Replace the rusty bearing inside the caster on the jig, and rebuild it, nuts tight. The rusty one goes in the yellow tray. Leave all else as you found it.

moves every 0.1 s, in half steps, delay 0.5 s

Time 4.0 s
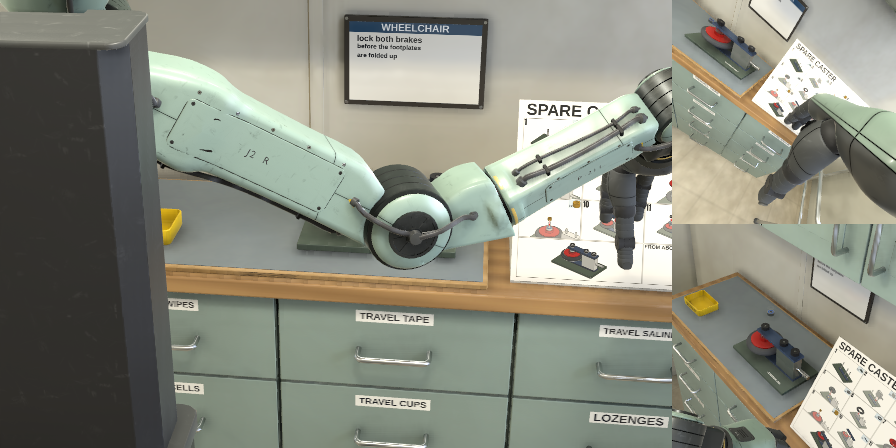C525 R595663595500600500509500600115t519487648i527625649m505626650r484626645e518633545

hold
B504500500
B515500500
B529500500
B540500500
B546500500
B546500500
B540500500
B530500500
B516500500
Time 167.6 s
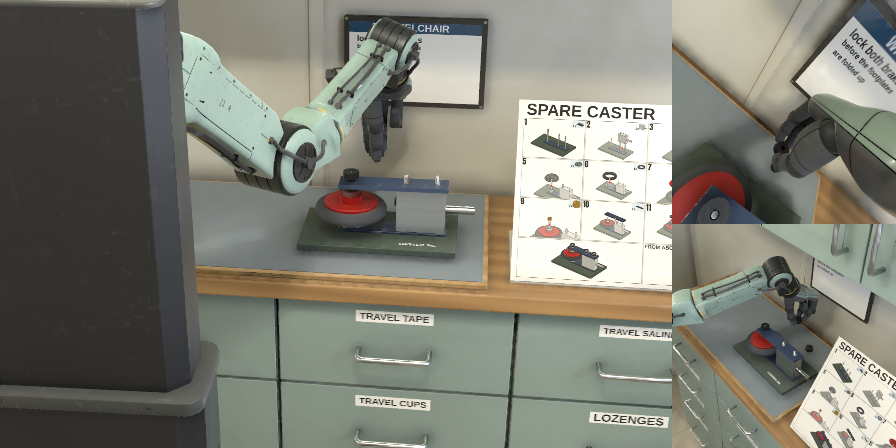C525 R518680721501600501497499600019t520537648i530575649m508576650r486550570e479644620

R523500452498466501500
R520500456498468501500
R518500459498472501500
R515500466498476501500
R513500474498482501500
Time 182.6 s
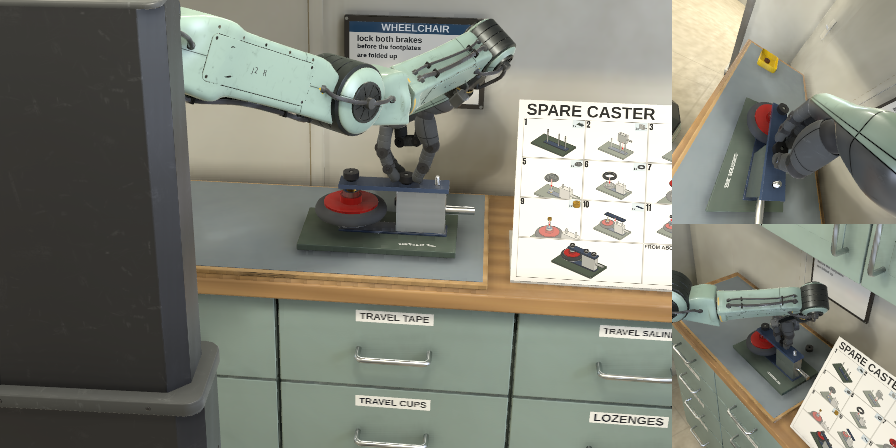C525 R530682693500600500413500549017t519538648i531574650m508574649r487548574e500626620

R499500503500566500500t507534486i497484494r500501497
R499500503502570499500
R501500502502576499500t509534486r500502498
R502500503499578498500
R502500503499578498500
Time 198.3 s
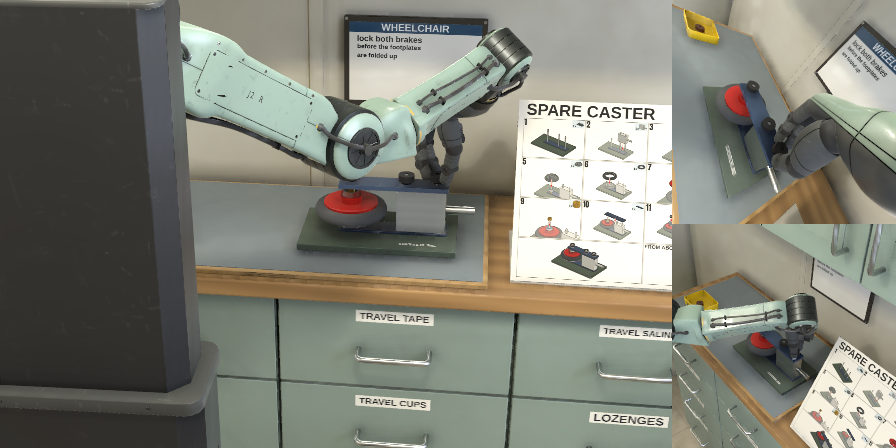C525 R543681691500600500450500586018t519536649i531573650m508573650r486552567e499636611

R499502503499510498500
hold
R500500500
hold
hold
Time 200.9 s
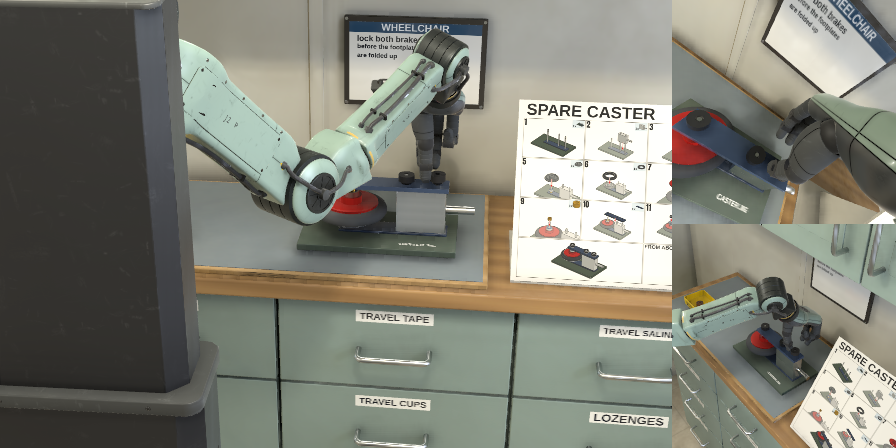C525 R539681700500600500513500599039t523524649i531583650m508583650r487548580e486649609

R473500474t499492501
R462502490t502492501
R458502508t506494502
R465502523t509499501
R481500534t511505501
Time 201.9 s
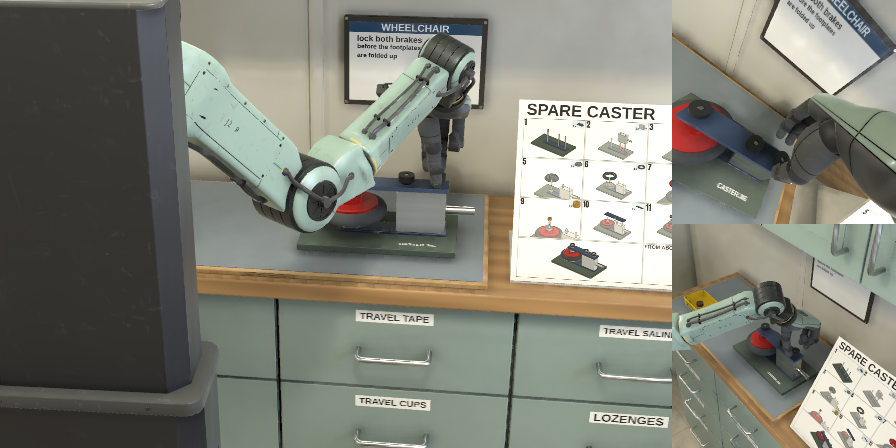C525 R539682697500600500513500599044t517520650i531583650m508583650r487548580e485651607

R522500462t491496501
R500504461t493491502
R476504470t496487503
R458504488t499487502
R454502508t505489502
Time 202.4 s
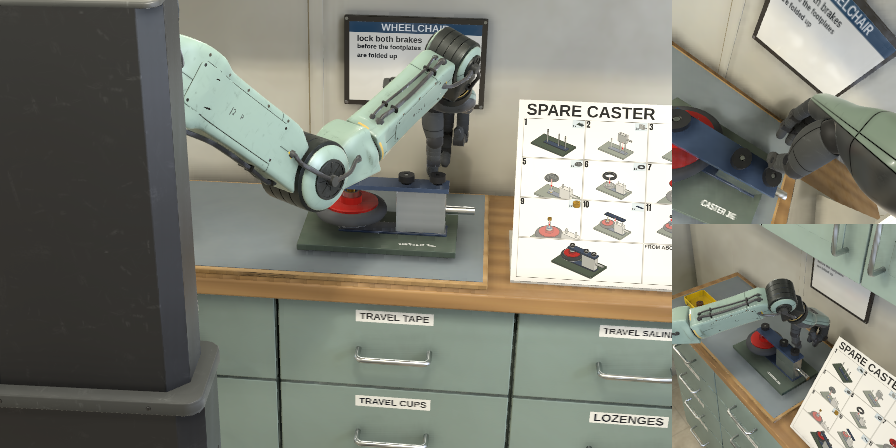C525 R545681702500600500513500599026t528537647i531583650m508583650r487548580e489646610

R461502525t508495501
R482500536t510502501
R505500536t507507500
R528498528t504510499
R540500513t499511499
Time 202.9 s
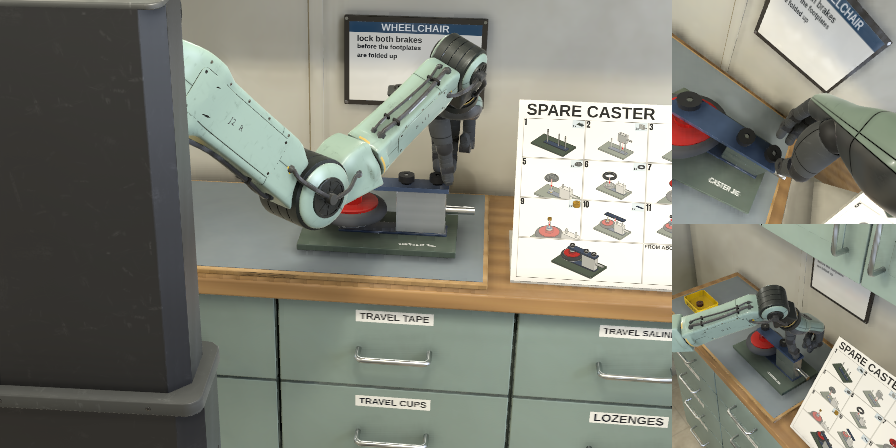C525 R544682694501600500513500599035t511529648i531583650m508583650r487548580e487651605

R545498494t494510498
R541500476t491504499
R526502461t489497500
R507504461t491492502
R497502476t494488503
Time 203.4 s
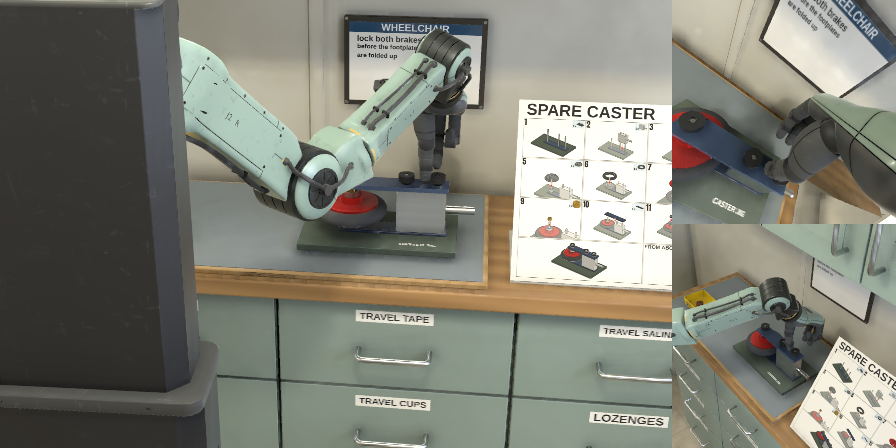C525 R541682702500600499513501599042t527522650i531583650m508583650r487548580e487648610

R492500495t498489502
R497500502t502495501
Rt503499500
Rt504501500
Rt504501500
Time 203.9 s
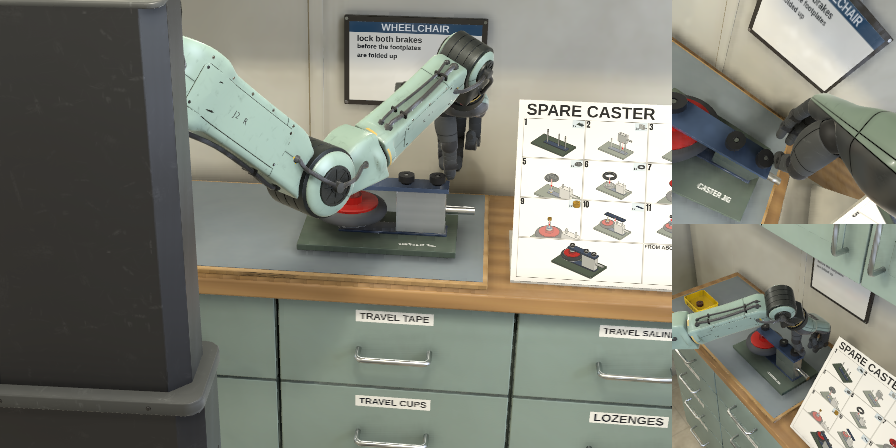C525 R548682696500600500513500599026t517538647i531583650m508583650r487548580e490647607

Rt504501500
hold
R492500498t503501500
R476500491t504502500
R461500493
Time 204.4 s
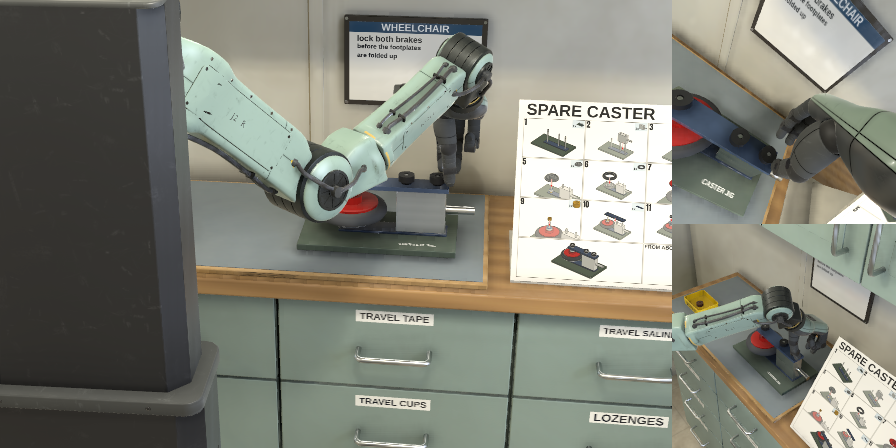C525 R548682696500600500513500599035t517528649i531583650m508583650r487548580e490648607

R454500508t506502500
R458500527t507504500
R479500540t505507499
R507502540t502507499
R532500527t498501500
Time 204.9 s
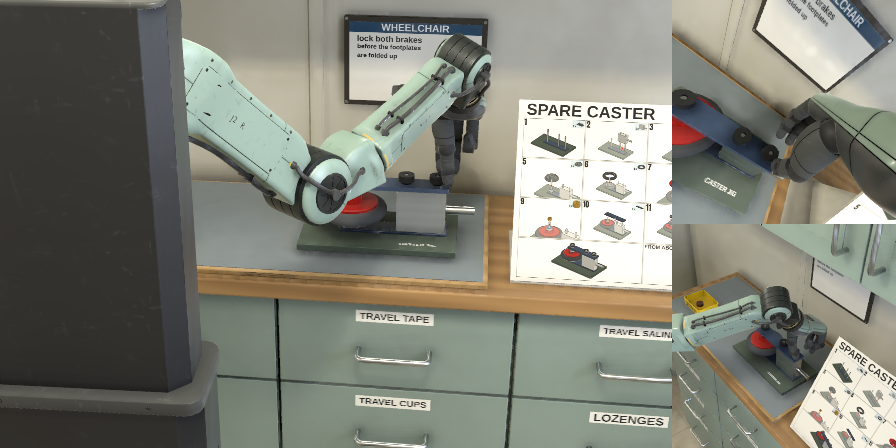C525 R545682694500600500513500599036t516528649i531583650m508583650r487548580e487651605

R540498509t497499500
R544498488t494497500
R537500472t493495500
R520502458t493492501
R496504454t496489502
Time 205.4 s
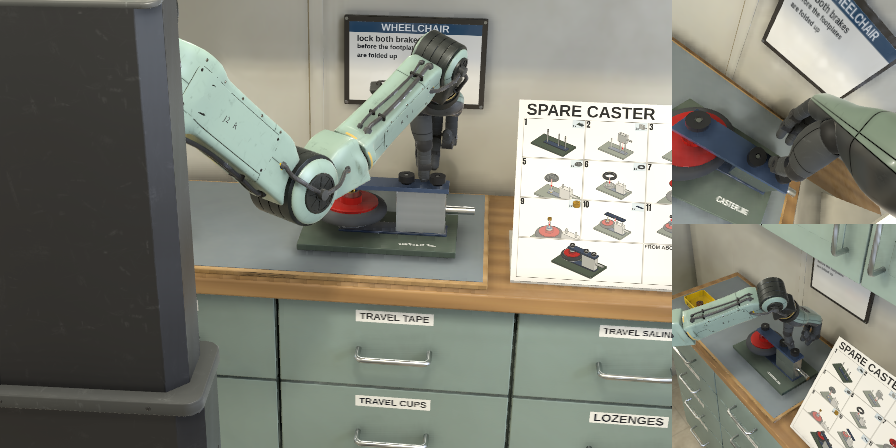C525 R539682701500600500513500599033t523531648i531583650m508583650r487548580e486649609

R470502457t499492502
R461498469t501496501
R476500486t502502500
Rt503503499
Rt502503499
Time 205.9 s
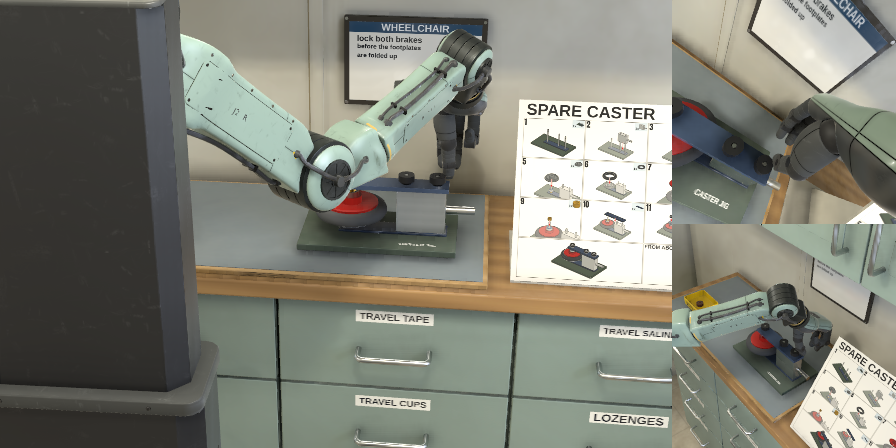C525 R548682698500600500513500599030t518533648i531583650m508583650r487548580e491646608

hold
R499498498
hold
hold
hold
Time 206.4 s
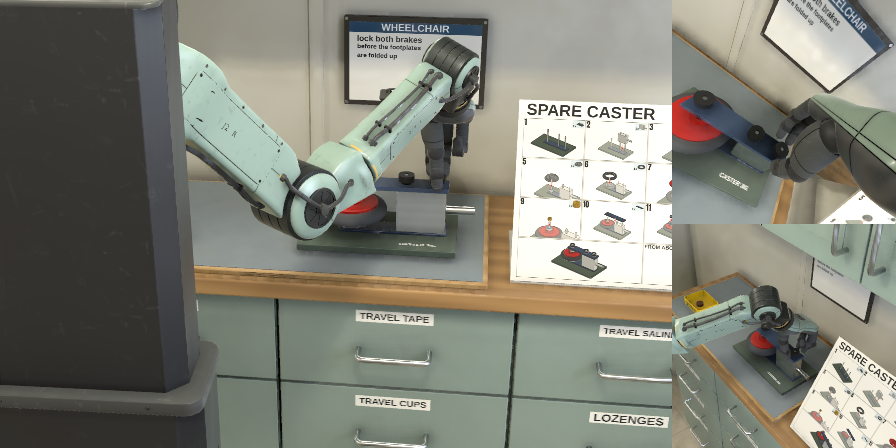C525 R542682691501600500513500599036t518528649i531583650m508583650r487548580e486653603

R501500502500468500500t500501500i500498500m500499500
R500500500500434500500t500503500i499498500m500498500
R502498499500428500500t500499500i500499500m500500501
R502498499501432502500t500499500i500499500m501500500
R500498500501436502500t501508499i500495499m500496499r500500498
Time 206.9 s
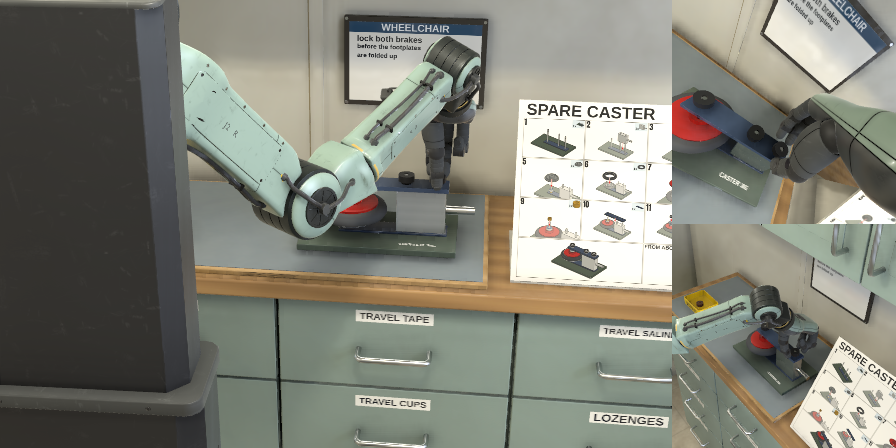C525 R542682691500600500513500599034t519529648i531583650m508583650r487548580e486653603

R500498500500448500500t500501500i500499500m500499499r500500501
R500498500500458500500t501507499i499497499m499496499r500500499
R500498500498462501500t499497501i500503501m500502501r500500501
R502498499498464501500
R501498502500470500500
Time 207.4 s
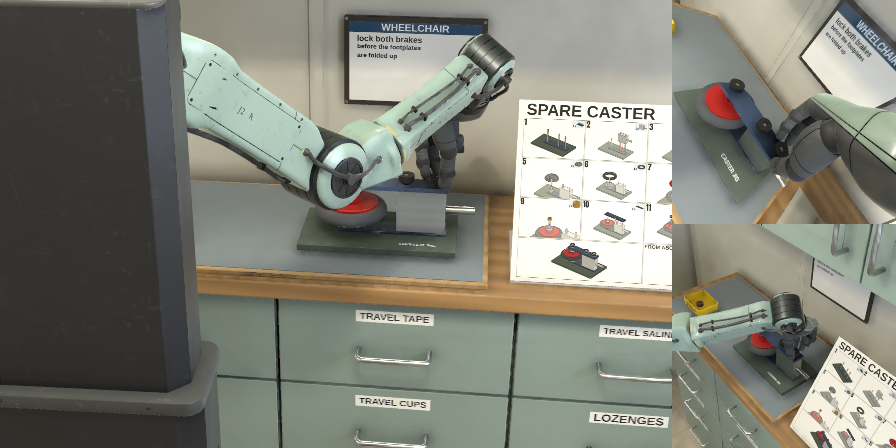C525 R542682691500600500463500593033t519530648i531581650m508582650r487548580e496642608

Rt500499500m500501500
hold
R499500498500500500500
Rt500504500i500495500m500496500
Rt500505500i500493500m500495500
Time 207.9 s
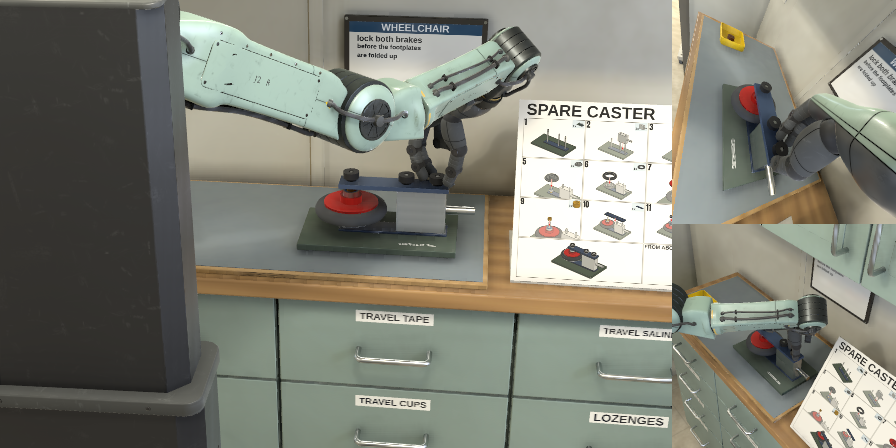C525 R543682691500600500427500569029t519532649i531580650m508580650r487548579e505624616

Rt500505500i500493500m500495500
Rt500505500i500493500m500495500
Rt500499500i500498499m500495500
Rt500499500m500495500
Rt501507498i499493498m500498499
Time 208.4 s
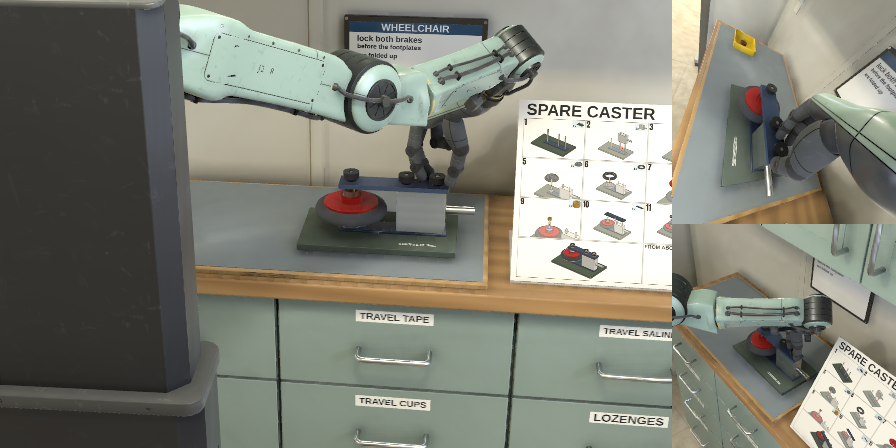C525 R543682691500600500423500563027t519533649i531579651m508579650r487548580e506620618

Rt502522494i498487497m499493496r500501497
Rt503530490i497483495m499489494r500500496
hold
R500500500500508500500t504528490m500488495r500500497
R501500502500524500500r500500497
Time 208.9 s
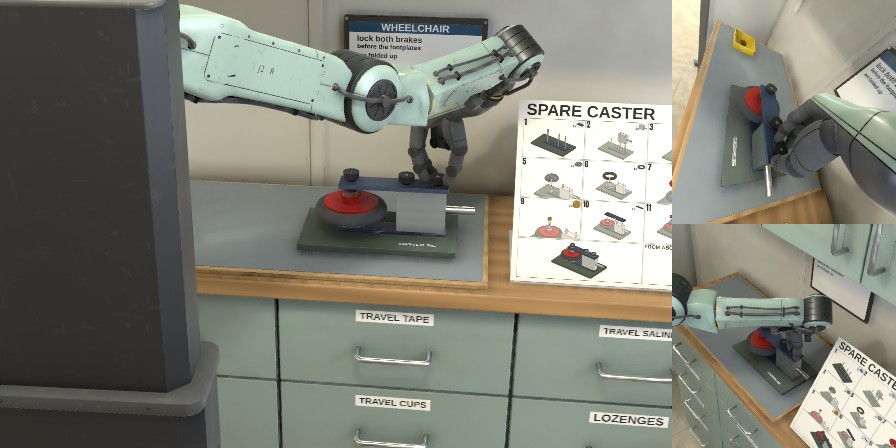C525 R542682691500600500423500564021t519534649i531575650m508574651r487548580e506620618

R501498502500534500500t504531488i497482493m500487494r500500497
R500498500502538499500t505535486i497480493m499485493r500501497
R500500500502538499500t505536485i496480492m499484492r500501497
R500500500500542500500t506537484i495480492m499483492r500501497
R501500502500554500500t507534487i496482493m499485493r500501497
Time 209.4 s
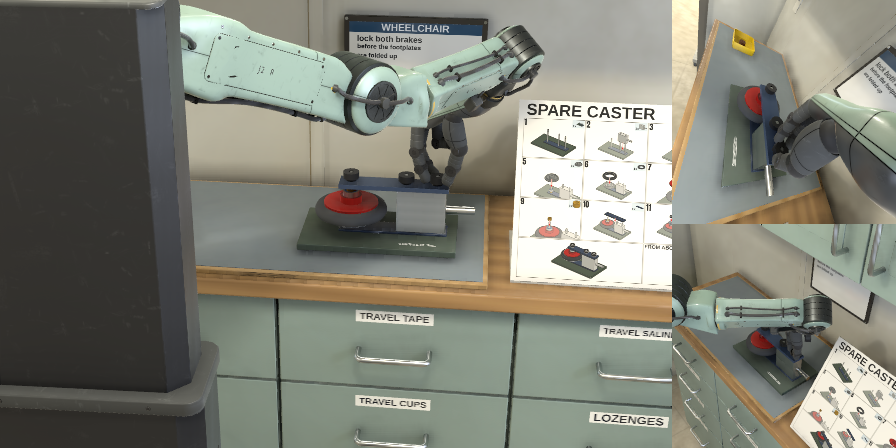C525 R542682691500600500424500565016t519537648i531573651m508573649r487548575e506622617

R501498502499564498500t508536485i496480492m499483492
R501500502499568498500t509537484r500501498
R501500502500572500500t511537484r500502498
R503500501500574500500m498482491
R503500501499574498500t515537485
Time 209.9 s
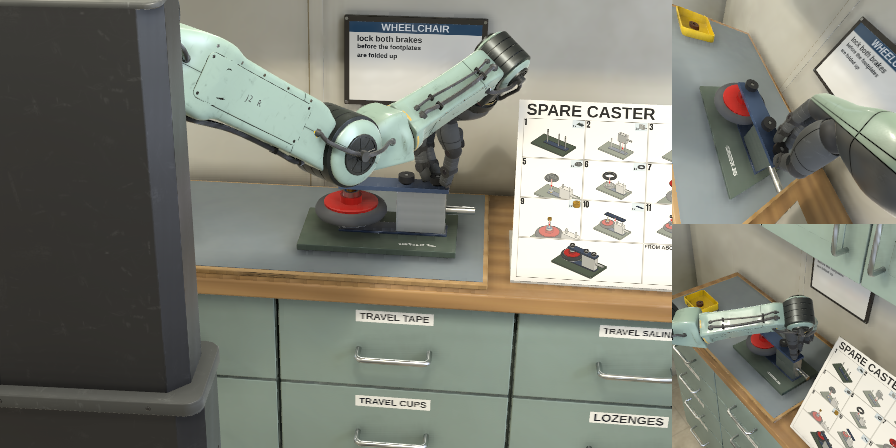C525 R542682691499600500457500590016t517537648i531572650m509573650r487550570e496642608

R503498501499574498500
R503498501499576498500t519537484m497480490
R502498499499574498500
R500498500499574498500t522537484m499484492
R500498500499566498500t516525493i496488496m501490496
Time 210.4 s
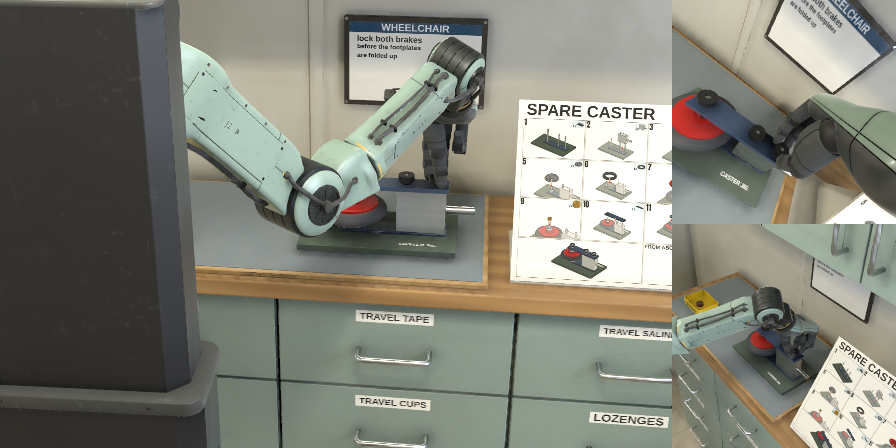C525 R542682691499600500516500599015t511538648i532570650m510574650r486552567e486653603

R503498498497536499500t502505499i499498499m501496499
Rt498499500i500501500m500497499
R505500497t499499500i500502500m500498499
Rt500499500i500502500
Ri500501499m500500499
